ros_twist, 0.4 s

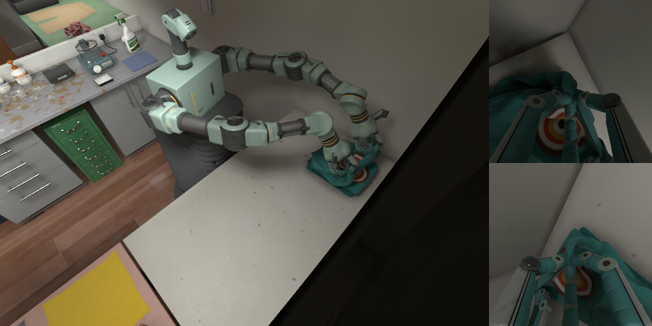R 756 25 119, 58 10 -81, -81 18 -56, 2, tips 0 -10 143, 7 4 142, -7 4 142. L 798 160 126, 54 1 -84, 83 -18 53, 0, tips 0 12 144, 4 -3 141, -5 -3 142. Base. Camera 785 -636 901, -38 49 -78, 83 56 -6

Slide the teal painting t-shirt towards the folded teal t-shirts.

right_twist: {linear: {x: -0.029, y: 0.006, z: 0.063}, angular: {x: 0.04, y: 0.10, z: 0.00}}
right_gripper: {position: 0.023}
right_thumb: {thumb_x: 0.000, thumb_y: 0.000, thumb_z: 0.000}
right_index: {index_x: 0.000, index_y: 0.000, index_z: 0.000}
right_middle: {middle_x: 0.000, middle_y: 0.000, middle_z: 0.000}
left_twist: {linear: {x: -0.030, y: 0.007, z: 0.063}, angular: {x: 0.07, y: 0.08, z: 0.03}}
left_gripper: {position: 0.025}
left_thumb: {thumb_x: 0.000, thumb_y: 0.000, thumb_z: 0.000}
left_index: {index_x: 0.000, index_y: 0.000, index_z: 0.000}
left_middle: {middle_x: 0.000, middle_y: 0.000, middle_z: 0.000}
cmd_vel: {linear: {x: 0.000, y: 0.000}, angular: {z: 0.000}}
